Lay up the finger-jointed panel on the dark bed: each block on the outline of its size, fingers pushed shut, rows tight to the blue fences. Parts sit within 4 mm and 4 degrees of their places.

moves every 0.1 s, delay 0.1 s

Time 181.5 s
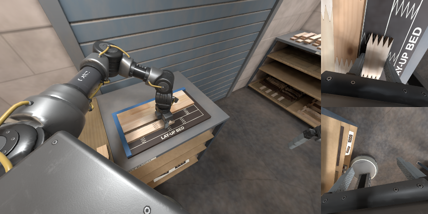C548 R627606289500600500587500451110e643519233 L505655354501600500546500411047e451558361 E529549

L488501493499500503500
hold
R497498499 L492500496499500502500
hold
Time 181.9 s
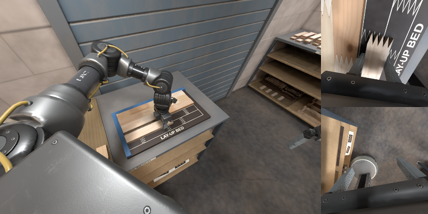C548 R627607289500600500587500451110e642519233 L503655353500600501546500411047e449558360 E529549

hold
L496501497499500501500
R498498498 L499501499500500500510
L500501499500500500507
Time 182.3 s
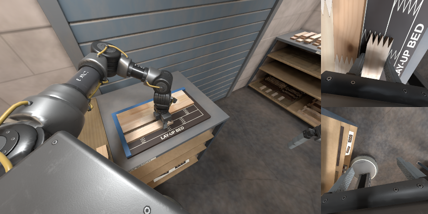C548 R627607289500600500587500451110e642519233 L503655353500600500546500411047e449558361 E529549

hold
hold
R501501500 L501498500
R501501499 L501490500
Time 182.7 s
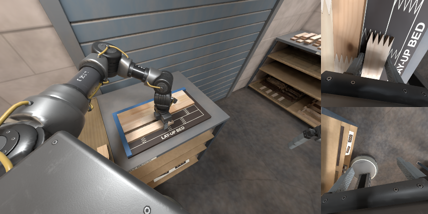C548 R627606289500600500587500451110e643519233 L504655353500600500546500411054e450559361 E529549

L499481500
L488476499500498500500
R499499500 L474477498500494499504e471482501
L459485497501491499500
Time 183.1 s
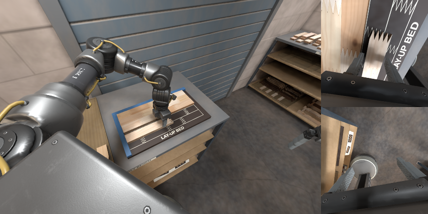C548 R627607289500600500587500451110e642519233 L501648353500600500548500412054e447555361 E529549

L448494496501489499500
L442499496501488499500
L441500496501488498500
L441500495501488498500
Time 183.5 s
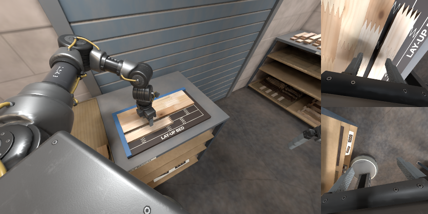C548 R627606289500600500587500451110e643519233 L480645352502600502561500421058e427552359 E529549

L442499495501488499500
L442499495501488499500
L442499496501488499500
L441500496501487499500
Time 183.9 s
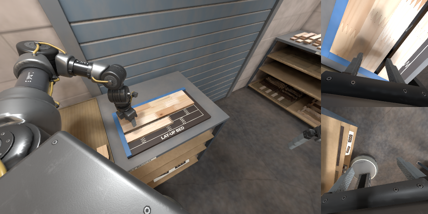C548 R627606289500600500587500451110e643519233 L456645350504600504574500432058e401553350 E529549

L441500496501487499500
L441500495502488499500
L442499495502488500500
L442499495502488500500
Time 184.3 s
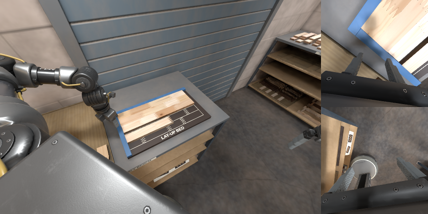C548 R627606289500600500587500451110e643519233 L432645348505600507584500446058e377554332 E529549

L442499496502488499500
L442499496502488499500e468505442
L441500496501487500500e473507445
L442500495501487500500
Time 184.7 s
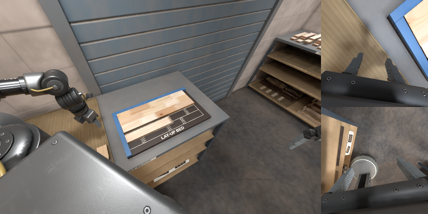C548 R627606289500600500587500451110e643519233 L408644347505599510592500462058e361554309 E529549

L442499496502488500500
L441499495502488500500
L441499495502488500500e491504460
L441499496502487500500e493504463
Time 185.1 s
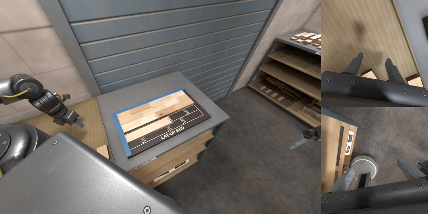C548 R627606289500600500587500451110e643519233 L384645345503599513598500479058e353557289 E529549

L441500496503487500500e496503471
L441500496502487501500e497501475
L441500496502488501500e498500482
L441499496502488501500e499501485
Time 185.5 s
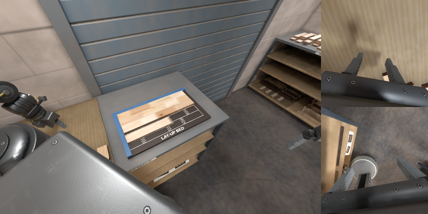C548 R627607289500600500587500451110e643519233 L361645344501599516600500496058e351558276 E529549

L441498496502488500500
L441499496502487500500
L441500495502487501500
L441500496502487501500e501500507
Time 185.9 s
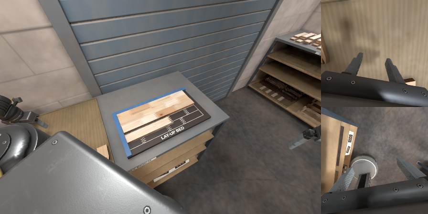C548 R627607289500600500587500451110e643519233 L336644342498598519599499514058e351557273 E529549

L441499496502488501500e502502512
L441499496502488501500
L442500496502488502500
L446500497502488502500
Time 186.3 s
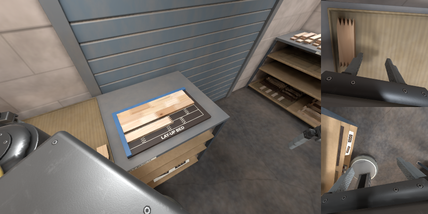C548 R627606289500600500587500451110e643519233 L312643340494598521595499531058e351557278 E529549

L453501497501489501500
L463500499501492501500
L473498501501494502500
L485498501
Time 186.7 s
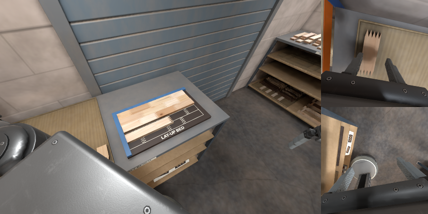C548 R627606289500600500587500451110e643519233 L295644339491597522590499543058e355559294 E529549

L494499500
hold
hold
L500500501
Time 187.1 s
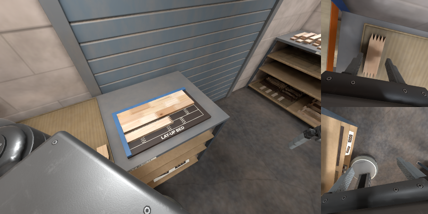C548 R627606289500600500587500451110e643519233 L292643339489597522589500545058e356560298 E529549

hold
hold
L504505493
L508510486
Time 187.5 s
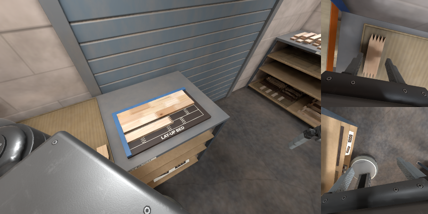C548 R627606289500600500587500451110e643519233 L292644339489597522589500545058e356560298 E529549

L511515478
L511517476
L509520481
L506522490
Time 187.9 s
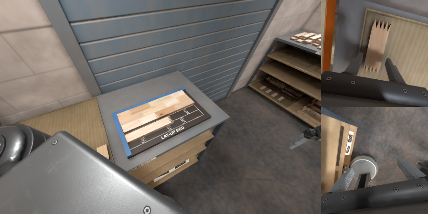C548 R627606289500600500587500451110e643519233 L296650331489597522589500545058e353561285 E529549

L503521497
L501517499
L500509500
hold
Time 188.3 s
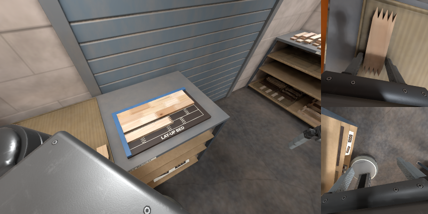C548 R627606289500600500587500451110e643518233 L297658329489597522589500545058e353565282 E529549

hold
L500499499500500500475
L500500500
hold
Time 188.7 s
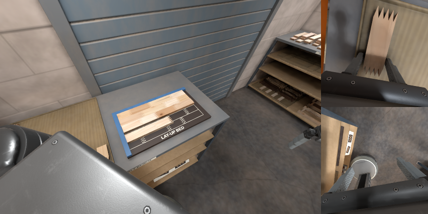C548 R627606289500600500587500451110e643519233 L297658329489597522589500545058e353566283 E529549

hold
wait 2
L501498500
L501489500
L500478500
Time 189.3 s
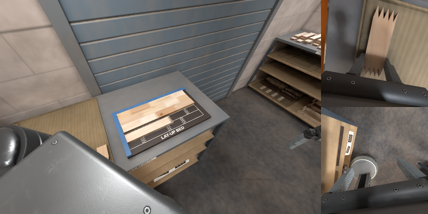C548 R627606289500600500587500451110e643519233 L297658329489597522589500545047e353566282 E529549

L500470499
L500468500
L501479500
hold
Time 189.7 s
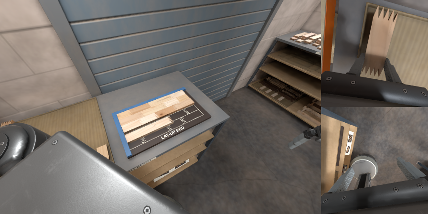C548 R627606289500600500587500451110e643519233 L297647329489597522589500545047e352559279 E529549

L500500500
hold
hold
L510499501500502500500
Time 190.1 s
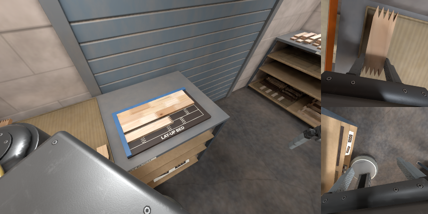C548 R627606289500600500587500451110e643519233 L297645329489597522589500545047e352557278 E529549

L521499503500505500500e499501482
L534499505500507500500e499503473
L544500507500509500500
L552500509500510500500
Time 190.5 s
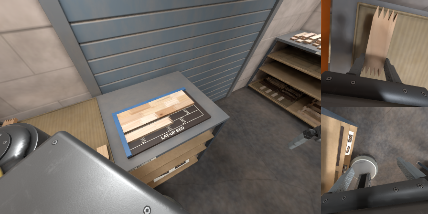C548 R627606289500600500587500451110e643519233 L304646330490597522592500540047e351558272 E529549

L556499509500511499500
L559499510500511499500
L559500510501511499500e501505488
L559500510501511499500e501506493
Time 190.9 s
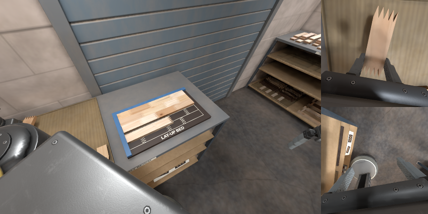C548 R627606289500600500587500451110e643519233 L327646334493597523597501526047e351558264 E529549

L558500509500512499500e500503501
L559500509499512499500e500503507
L560500510500512499500
L560499511500511500500
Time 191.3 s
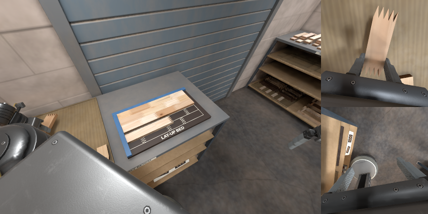C548 R627606289500600500587500451110e643519233 L350646337497597524599500510047e351560263 E529549

L558501509500511500500
L558500510500511499500e501503526
L558500510500512499500e502502531
L558500510500512500500e503500537
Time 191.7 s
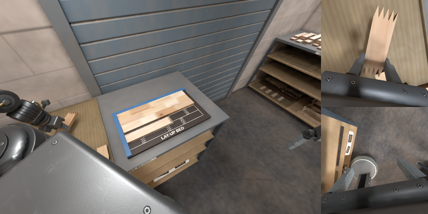C548 R627607289500600500587500451110e643519233 L374646341501597524600500495047e351560271 E529549

L558500509500511500500e506497543
L559499510500511499500e509495548
L558499510500511499500e514493553
L559500510500512499500e518492557
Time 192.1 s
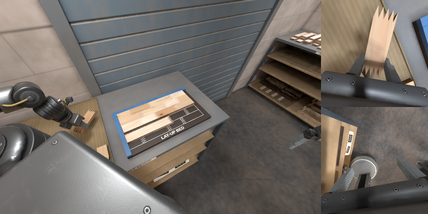C548 R627606289500600500587500451110e643519233 L398646345505597524598501479047e353559288 E529549

L558500510500511500500e523493560
L558499509500511500500
L558499509500511500500
L559500509499512499500
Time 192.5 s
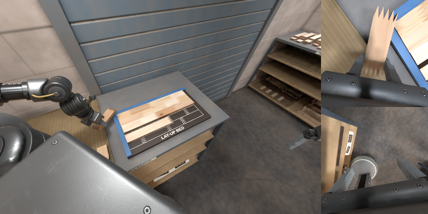C548 R627606289500600500587500451110e643519233 L422646349508597523593501464047e363556313 E529549

L560499510500512499500
L558499510500511500500
L558499509500511500500
L558500509500511500500
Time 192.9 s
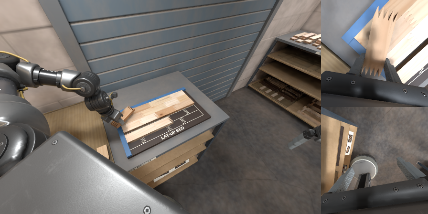C548 R627606289500600500587500451110e643519233 L443646352512597521587500450047e382552336 E529549

L559499510500512499500
L558499509500512499500e555494531
L558499510500511500500
L558499510501511500500
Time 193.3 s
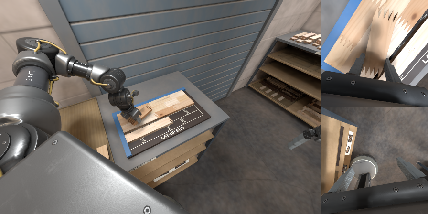C548 R627606289500600500587500451110e643519233 L469646356516597518576500435047e404550352 E529549

L557499509500511500500
L558499509500511499500
L557499510500511499500
L557500510501511499500
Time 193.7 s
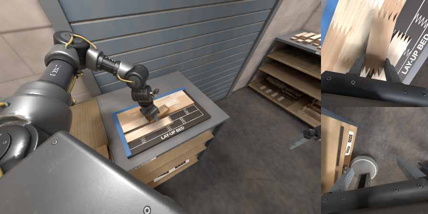C548 R627606289500600500587500451110e643519233 L493646360518597515565500424047e427550359 E529549

L557499509501511500500e552500504
L552499508500510500500e546498501
L546499507500509499500e542497499
L535500506501507499500e531499498
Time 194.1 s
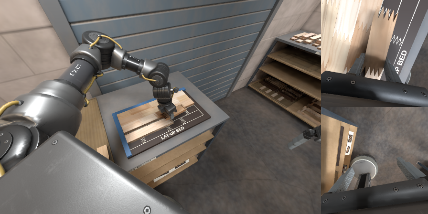C548 R627607289500600500587500451110e643519233 L514646363520597513555500416047e448550361 E529549

L526498505501505499500e523502498
L513499502500503500500
L504500501
L500500500
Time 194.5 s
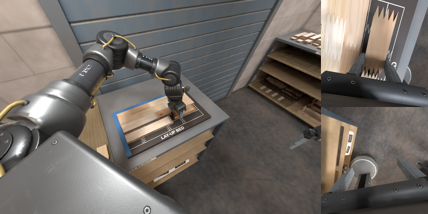C548 R627606289500600500587500451110e643519233 L527646366521597511546500411047e458550360 E529549

hold
hold
hold
L499507500
L497514500
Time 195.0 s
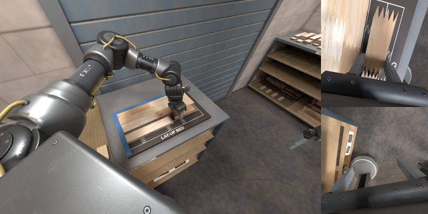C548 R627606289500600500587500451110e643519233 L528646366521597511546500411047e458550360 E529549

L496519499
L495519498
L493515496
L490509494
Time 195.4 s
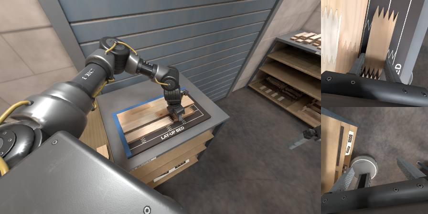C548 R627606289500600500587500451110e643519233 L526653365521597511546500411047e458555360 E529549

L488503494
L487501493
L488500494499500501500
L487501493
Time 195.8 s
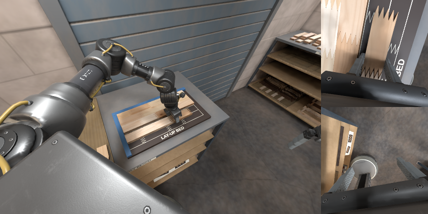C548 R627607289500600500587500451110e642519233 L522654363522597512546500411047e454556360 E529549

L489501494
L492501495499500502500
R498498499 L492501496
hold
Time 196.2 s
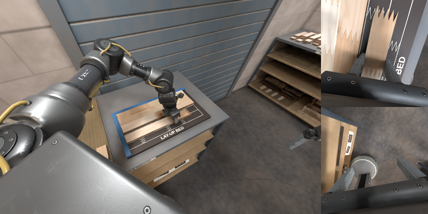C548 R627607289500600500587500451110e642519233 L520655362522597511547500412047e452556360 E529549

hold
L495501497500500501500
L498501499500500501510
L499501499500501500507
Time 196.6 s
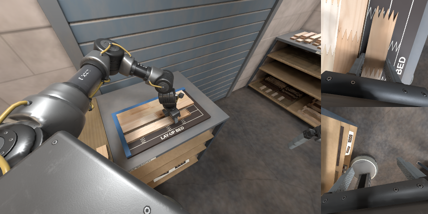C548 R627607289500600500587500451110e642519233 L520655363522597512547500412047e452556360 E529549

L499501499
L500500500500500500500
L501498500
R501501499 L502490500
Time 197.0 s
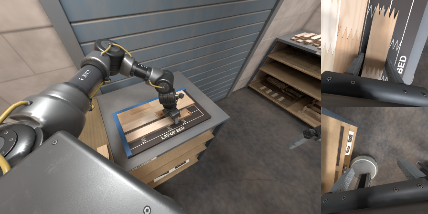C548 R627606289500600500587500451110e643519233 L521655363522597511546500411054e453557361 E529549

L499482499
L489477498500497500500
R499499500 L476478496500493500504e479482500
L460484495499489501500e467485500
